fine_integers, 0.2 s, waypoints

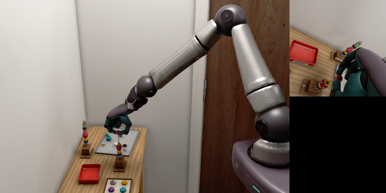R 461 -375 145, 0 -2 -100, 83 -56 1, 3, tips 17 33 107, 19 59 108, 7 44 69, -10 41 61, -22 40 55. Base. Camera 654 788 829, -23 -88 -41, -97 26 -2
46146,-37533,14507,27603,14678,-171,343,1715,3289,10659,1868,5852,10808,664,4412,6862,-1033,4110,6066,-2159,4032,5510,0,0,0

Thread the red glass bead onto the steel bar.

46218,-37410,11393,27947,14876,768,0,1733,3511,10567,1918,5551,10631,662,4368,6896,-1006,4100,6072,-2119,4028,5509,23,36,0
